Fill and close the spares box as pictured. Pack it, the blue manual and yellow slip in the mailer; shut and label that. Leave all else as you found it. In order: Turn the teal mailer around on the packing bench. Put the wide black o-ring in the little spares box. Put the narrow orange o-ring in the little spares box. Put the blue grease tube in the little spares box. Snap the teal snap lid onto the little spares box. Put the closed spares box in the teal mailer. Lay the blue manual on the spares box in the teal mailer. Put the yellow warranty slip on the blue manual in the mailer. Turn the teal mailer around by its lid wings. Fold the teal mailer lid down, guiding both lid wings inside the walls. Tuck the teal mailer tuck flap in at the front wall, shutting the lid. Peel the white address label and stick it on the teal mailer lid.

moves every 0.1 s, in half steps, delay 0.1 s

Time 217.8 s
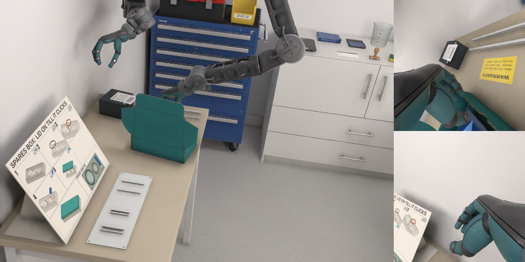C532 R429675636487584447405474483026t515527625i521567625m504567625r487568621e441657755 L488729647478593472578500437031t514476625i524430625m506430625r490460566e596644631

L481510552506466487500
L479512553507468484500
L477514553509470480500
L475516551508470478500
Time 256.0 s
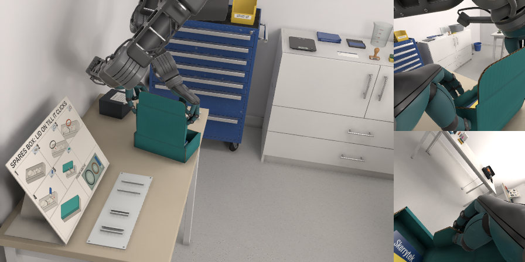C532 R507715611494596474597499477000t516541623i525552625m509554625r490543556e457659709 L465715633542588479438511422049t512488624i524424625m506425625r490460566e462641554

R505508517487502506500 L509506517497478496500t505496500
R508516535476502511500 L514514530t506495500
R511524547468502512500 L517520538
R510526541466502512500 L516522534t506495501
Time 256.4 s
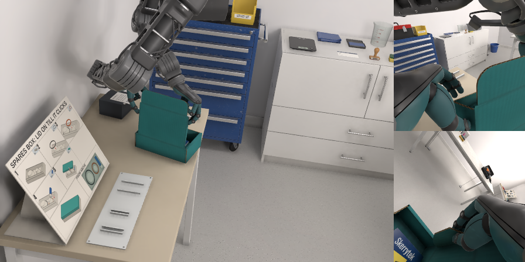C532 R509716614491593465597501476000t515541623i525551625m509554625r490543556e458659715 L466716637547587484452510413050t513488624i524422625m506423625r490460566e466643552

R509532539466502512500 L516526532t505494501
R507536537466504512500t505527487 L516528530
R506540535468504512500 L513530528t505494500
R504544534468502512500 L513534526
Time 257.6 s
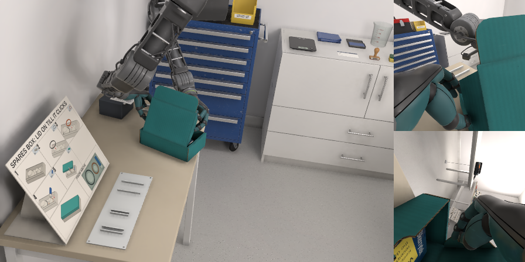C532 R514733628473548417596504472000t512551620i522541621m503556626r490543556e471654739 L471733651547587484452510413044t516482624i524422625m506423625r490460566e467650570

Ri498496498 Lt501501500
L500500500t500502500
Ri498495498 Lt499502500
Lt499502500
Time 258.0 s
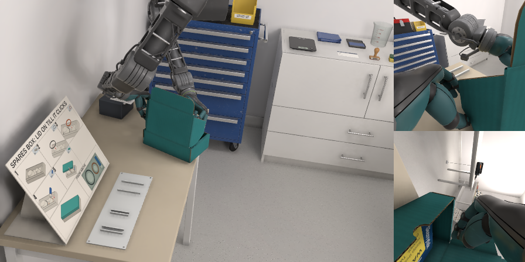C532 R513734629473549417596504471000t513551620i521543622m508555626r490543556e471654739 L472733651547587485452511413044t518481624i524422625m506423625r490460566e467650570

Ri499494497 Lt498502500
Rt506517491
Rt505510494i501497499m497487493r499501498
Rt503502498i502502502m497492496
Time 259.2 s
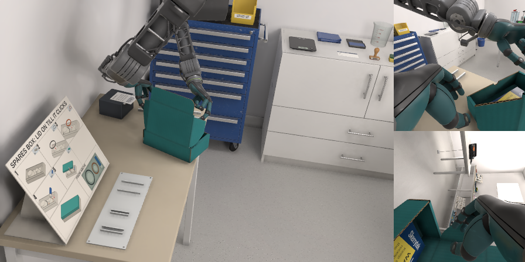C532 R516721630465563431587495451030t514524623i527567627m505570627r490540565e489648750 L470723655536590476434506425035t516479624i524428625m506429625r490460566e461647575

R508456466515526483500m500499499 L501444496498532511500t500498500i500502500m500502500r500500501
R508458468515526483500 L502452491498532511500t500491498i499506499m500505499r500500498
R508460468515526483500t500501500e606466468 L502458487500532510500t499504501i500499501m500498501r500500501
R509466470517526481500i499500499e605462461 L503466481500532510500
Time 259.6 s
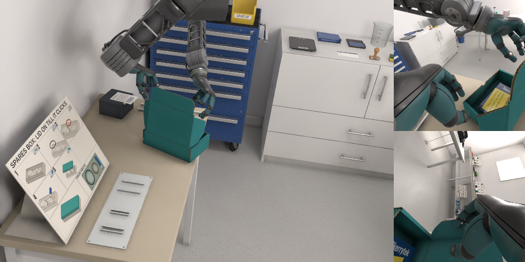C532 R518712624463575446575491435033t515523624i525570626m506571626r490540566e510643747 L470711654522592468418500443025t516472623i524432625m506432625r490460565e454641576

R513472471517526481500e598460456 L506472475500532510500
R512478475515526483500 L507476472499532508500i500499500m500499500
R514484477515526483500 L505478473499532508500
R514486477517526483500e572458446 L503486481499520506500
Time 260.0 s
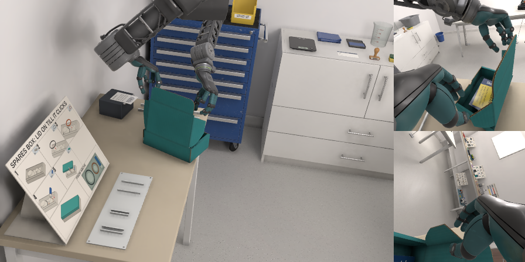C532 R520706618465586462560489421032t515523624i524570625m506570626r490540566e531635738 L470705649507593465407493465031t515476624i523430626m506430626r490460566e450637576

R514488477515524483500e556464449 L502496491498508502500
R510492486510516490500e533478468 L500500498
R503496495e512492488
Re502498500
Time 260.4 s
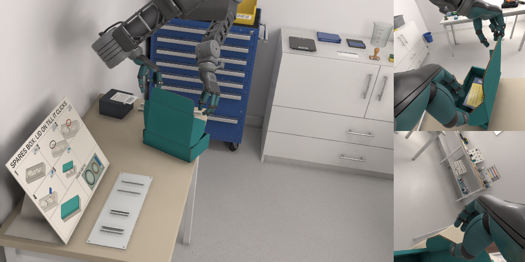C532 R523704615470593477545492411032t515523624i524570625m506570626r490540566e543628728 L470703646501593463404490474031t515476624i523430626m506430625r490460566e448635575

hold
R500502500t500503500i500496500m501496499 L500502500t500497500i500503500m500503500
R495518493502498498500t501505500i500498500r500500499e483524497 L501516492502498500500t501494499i500503499m500503499r500500499
R492534487504496497500t500502500i500497500m500496500e466546492 L499530482504496499500t500497500i500503500m500503500r500500499
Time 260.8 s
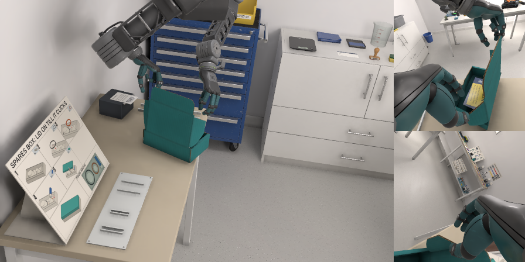C532 R523704615470593477545492411030t515524624i524569625m506570625r490540566e543628728 L470703646501593463404490474030t515476624i523431626m506431625r490460566e448635576

R487540484502496500500t500503500m500498500e458552491 L498538476t501495499i500503499m500502499
R490538488t501511498i499494499m500495499r500500498e458546495 L501538484t500499500i500502500m500502500r500500501
R491538494t500501500i500499500m500499500r500500501e464536494 L504538487t500496499i500502499m500502499r499500500
R491536494t501508498i500495499m500495499r500500499e476526490 L501536486t500501501i500500501m500501501r500500501
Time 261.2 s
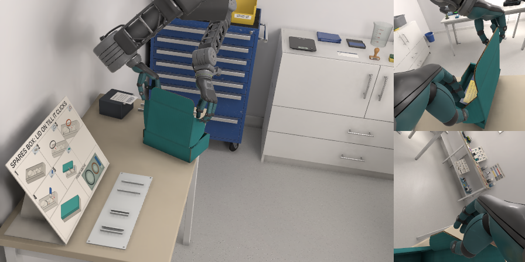C532 R521712612471593478546494412020t515530624i523566625m506565625r490540565e535638726 L470711643502594465404491472021t515470624i523435625m506434625r490460566e450637572

R493524493t500499500i500501500m499500500r500500501 L500524490t500497500i500501500m500501500r500500499
Rt500506499i500497500m500497499r500500498 Lt500502501i500500501m500500501r501500500
Rt499495502i500502501m500503501r500500501
Lr500500501
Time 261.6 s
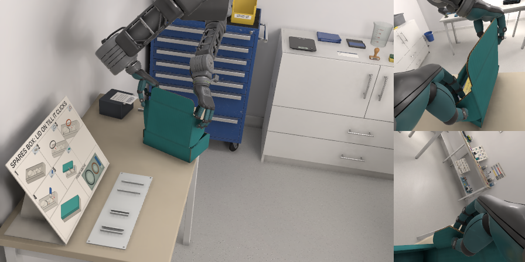C532 R519717611471593478546493412013t516534623i523563625m506562624r490540565e532641725 L470716641502594465404491472019t515469624i523436625m506435625r490460566e452639572

hold
Rt500504500i500496500m500496500 Lt500495500i500506500m500505500
Ri500495500
Rt500505500i500495500m500495500 Lt500494500i500507500m500506500
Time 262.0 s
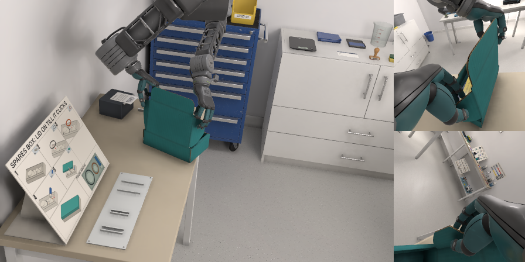C532 R520717611471593478546493412018t515531624i523564625m506564625r490540566e532641725 L470716641502594465404491472019t515470625i523437626m506436626r490460566e452639572

Rt500504500i500495500m500495500 Lt500495500i500507500m500506500
Rt500504500i500495500m500495500 Lt500499500i500507500m500506500
Rt500504500i500494500m500495500 Li500506499m500506499
Rt500504500i500494500m500495500 Lt500499499i500503499
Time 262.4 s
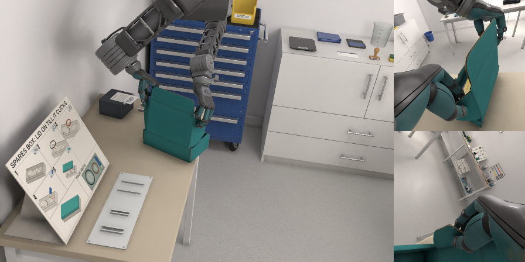C532 R520717611471593478546493412005t515537624i524557626m506557625r490540566e532641725 L470716641502594465404491472005t515465625i524446626m506444626r490460566e452639572

Rt500499500m500495500 Lt501490497i499505498m500503498r500500499
Rt501510496i499495497m500497497r500500499 Lt502478492i497510496m499507496r500500497
Rt502522490i497491495m499493495r500500497 Lt504470487i496515493m499511493
Rt504532484i497488493m499489492 Lt504471487i496516492m499511493r500500497
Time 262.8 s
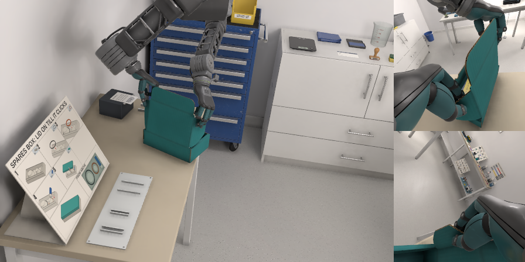C532 R520717611471593478546493412000t515537625i524552626m506552625r490540566e532641725 L470716641502594465404491472000t515462624i523448626m506448624r490460565e452639572

Rt504529486i497487494m499489494r500500497 Li496517492m499512493r500500497
Ri497486494r500500497 Lr500500497
Lt504473487r500500497
Rt503527487r500500497 Lr500500497
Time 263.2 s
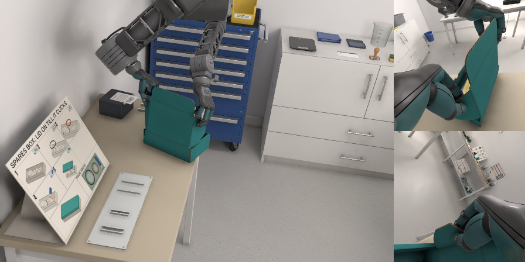C532 R519717611471593478546493412000t516540623i524553625m507552624r490540562e532641725 L470716641502594465404491472000t514461624i521448625m505449624r490460561e452639572

hold
Rr500501497 Lt504473487r500499498
hold
hold
R498500502500494500500r500501499 L498502500500504498500r500499499
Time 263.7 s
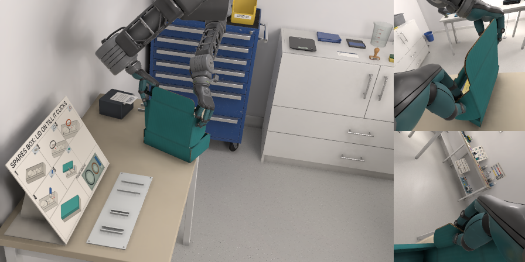C532 R519717611471593478546493412000t516540624i524553625m507552624r490541558e532641725 L470716641502594465404491472000t514461624i521448626m505449624r490459558e452639572

R497500507502486502500 L496502501500510498500
R494500509502482502500 L494502501500514498500
R494500511500480502500r500501499 L494502499500516498500t503474487i498519491r500499499
R488500512500476502500 L494502499500518498500
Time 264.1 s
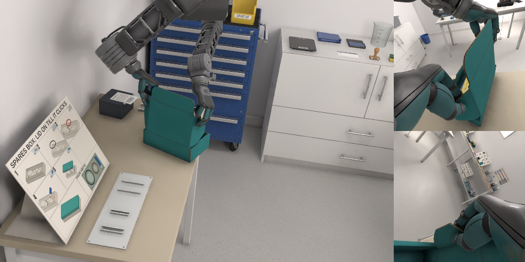C532 R519717612473593476554494416000t516540623i524553625m507552624r490542557e527644727 L470716641501594465403493478000t515460624i521448626m505449623r490458557e451638574

R486500515500472502500 L491502498498522498500
R484500515501468504500 L491500498497524496500i496518492m501510495e500502524
R484500515503466504500 L491500498497526496500e510510523
R484500515502464502500 L493502497497528496500e514516522
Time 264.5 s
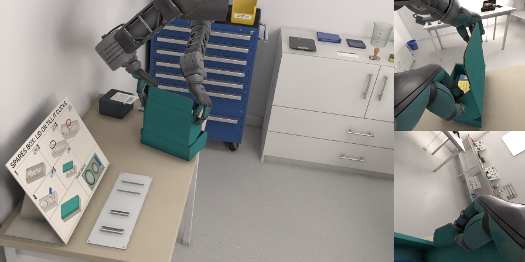C532 R516717615476593472570496428000t516540623i524553625m507552624r490543556e514651731 L468716641497593464400494493000t515461624i524449626m506449623r490457556e450638578

R482500515500462502500 L493500497497530496500i495516492m497510494e516516521
R479502518501462504500 L491500496499530496500e516514519
R481502516503464504500 L493500495499528496500e515514518
R482502513503468504500 L495500497497526496500e517516515
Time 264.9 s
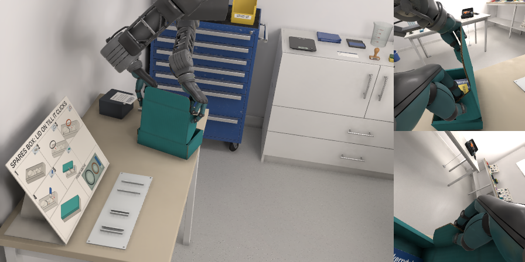C532 R513717618482593467587499450000t516541623i524553625m507553624r490543556e499656731 L466716640492593464401497514000t515462624i522449626m508450623r490457556e454641582

R484500511500472502500 L495500497497524496500e517514513
R485500509500476502500 L497500496497520496500
R487502506500478502500 L497500494498516498500e510506508
R489502506500482502500i496485493 L497500496500514498500
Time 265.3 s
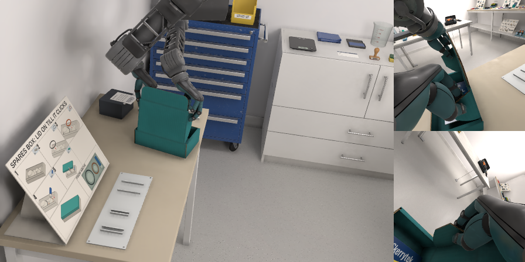C532 R510717621488593464595501470000t516541623i524553625m507553624r490543556e489658730 L465716639489593464405501531000t515462624i521449625m508450623r490457556e457644585

R491500506502486502500 L500500498500512498500e509508504
R492500503502492502500
L500500500
R498502500500500500500
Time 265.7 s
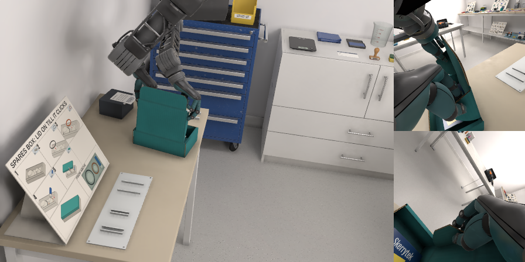C532 R508717622491593464598502480000t516540624i527551625m507553624r490543556e485659728 L464716639487593465408502539000t515462624i521449625m508450623r490457556e458645586

hold
Rt504528486 Lt501479491i498513494m497508495
L498500502500486498500t500493498i500504499m499503499e515512495
L497500505497472496500t500501500i500499500m501499500e527522493
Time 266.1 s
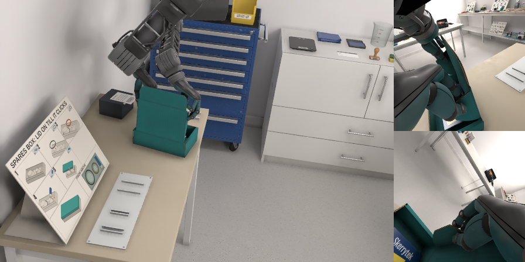C532 R508717622491593464598502480000t516540624i528551625m507553624r490543556e485659729 L464716638487593465408502539000t515462624i521449625m507450623r490457556e458645586

L500500502497466496500t500503500i501496500m502497500
Rt505528486i492486493 L502500502497464496500t500499500i500499500m501499500
R498502498500498500500 L502500502497464496500t500500499i500497500m500498500
L503502504497464496500t500504499i500491500m501492500r500501502e504502487
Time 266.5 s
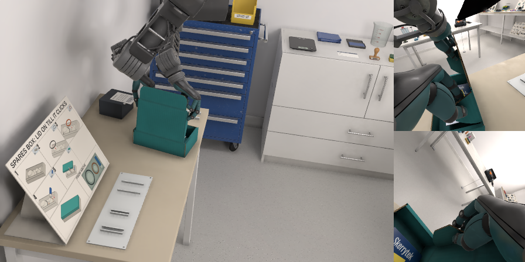C532 R508717622491593464598502480000t515541623i526552625m507553624r490543556e485659729 L464716639498592461401504516004t515467624i521447625m509447624r490457556e463649584

L503502504497464496500t501508499i500488501m500488501r500501505e495494485
L503500504497466496500t501505499i502491500m500493501r500501505e491492481
L503498506497466496500t501508500i502490500m499492501r500501506
R498498500500498500500 L503500506497464496500t501507500m499494501r500501505
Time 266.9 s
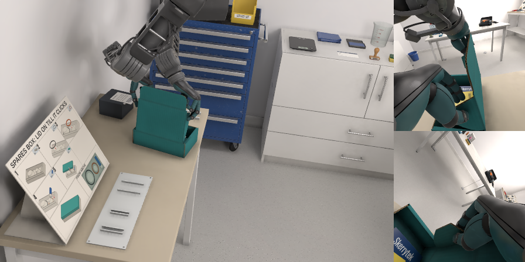C532 R508717622491593464598502481000t515541623i520553625m507553624r490543556e484659728 L465716640510591461401507490023t514475624i522438626m509437624r490458560e462648581

L505500507497464496500t502507500i501492501m498492501r500501504
L503500506497464496500t502507499i500493500m498492500
R500500500t505526487 L503500506497464496500i500495500
L503500508498464498500t502505500i500494500m500494500
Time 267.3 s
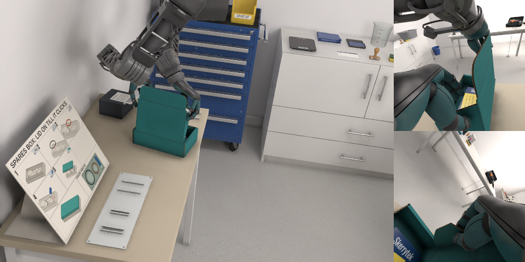C532 R508717622492593464598502482000t515541623i520553625m507553624r490543556e484659728 L466715642523590463407509464043t514486624i524428626m507428625r490460565e465650577

L503500508498466498500
L503498508499466496500t502500501
R498500500500498500500 L503500508499464496500t503497501
L503500506497464496500t503494501
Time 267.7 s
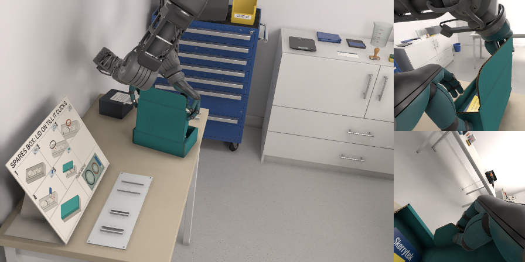C532 R508717622492593464598502482000t515541623i520553625m507553624r490543556e484659728 L467715644534589469420510441056t514493624i524423626m507423625r490460566e469652572

L503500504497464496500t504493501
Rt504526487 L500502502497464496500t504492500
R498500500500498502500 L498502502497464496500t505492500
R498500500 L496500503497466496500t506492500e519502472
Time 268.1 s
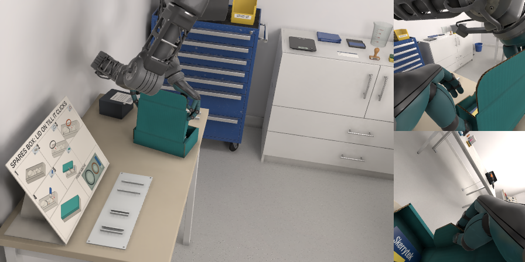C532 R508717622492593463599502483000t515541623i520553625m507553624r490543556e484659728 L467715645543588478438510422053t513490624i524422626m507422625r490460566e474653567

L500500500500478498500t507493500
Lt508494500
Rt504526488m498487493
Lt509497500
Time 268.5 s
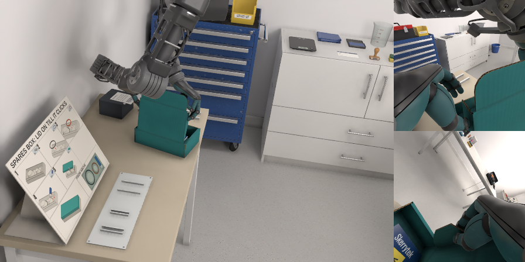C532 R508717622492593463599502484000t514541623i520553625m507554625r490543556e483659727 L466715646547587484452510413047t512485624i524422626m507422625r490460566e477653563

hold
Lt509499500
Lt510499501
hold
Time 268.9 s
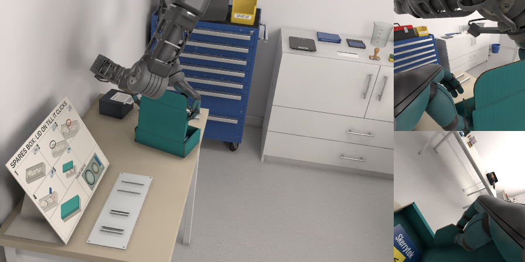C532 R508717622492593464599502484000t513541623i520553625m501553624r490543556e483659727 L466715646547587485452511413046t513484624i524422626m507422625r490460566e477654563

Lt510500500
hold
Rt505526488
Lt509500500
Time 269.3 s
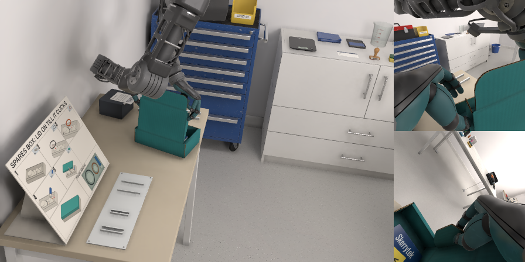C532 R508717622492593464599502484000t513541623i520553625m501553624r490543556e483659727 L466715646547587485452511413048t514485624i524422626m507422625r490460566e477654563

hold
R497502505498502502500 L506502501t509499500
R501508514489502506500t504525488 L510504508t509499500
R506512523479500508500e511482549 L513506516
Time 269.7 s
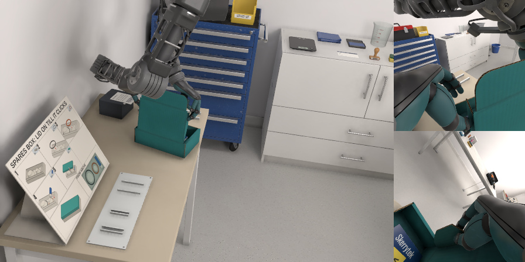C532 R508717622491593463599503484000t513541623i520553625m501553624r490543556e484659728 L466715646547587485452511413049t515486624i524422626m507422625r490460566e477654563

R507516529476500511500e510478553 L516510519
R507518527476502511500 L516510519
R505518526476502511500 L513512518
R505520526476500511500 L513512518
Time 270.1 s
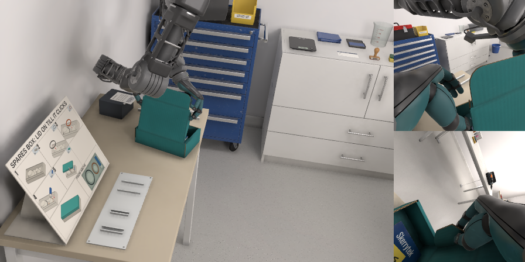C532 R510719626486585449598506483000t512541623i520553625m501553624r490543556e485655738 L468716650547587485452511413049t516487624i524422626m507422625r490460566e477654566

R506524523476500511500 L513514516
R504524520479502510500 L511514514
R500516512489502506500 Lt507498500
Rt503525488m504487493 Lt506498500
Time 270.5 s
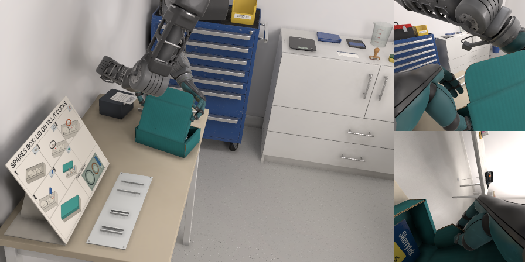C532 R512723630480573435598510482000t512541623i520553625m501553624r490543556e484651745 L470719654547587485452511413049t517486624i524422626m507422625r490460566e477655570

L504500497
L504500499
Lt505499500
hold
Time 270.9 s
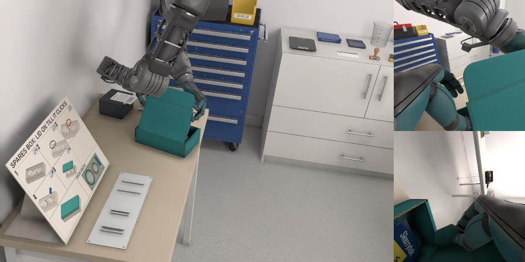C532 R512723630479572434598511481000t512541623i520553625m506554625r490543556e484651746 L470719654547587485452511413048t517486624i524422626m507422625r490460566e478655570

R497508505496500503500 L504502501
R500516510489500506500 L505508507t504500501
R503524516481500509500 L506514513
R505528517477500510500 L507518515
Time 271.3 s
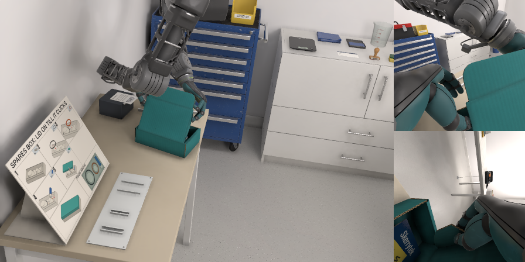C532 R512724631478569431597512481000t512541623i520553625m506554625r490543556e483650747 L471720655547587485452511413048t517486624i524422626m507422625r490460566e478655571

R505528515477500510500 L506518513t503499500
R503528516477500510500 L508518511
R503526514481500509500 L508516511
R499518508489500506500 L505510505t503499500
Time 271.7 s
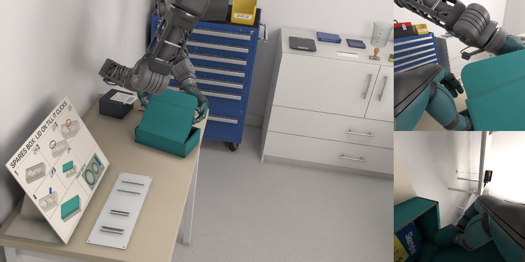C532 R513728634474555421596515479000t512541623i520553625m506553625r490543556e477650748 L472724658547587485452511413049t516486625i524422626m507422625r490460566e478656575

hold
hold
R501516506492500503500 L503510504t503500500
R502526510485500507500 L506518509t503500499
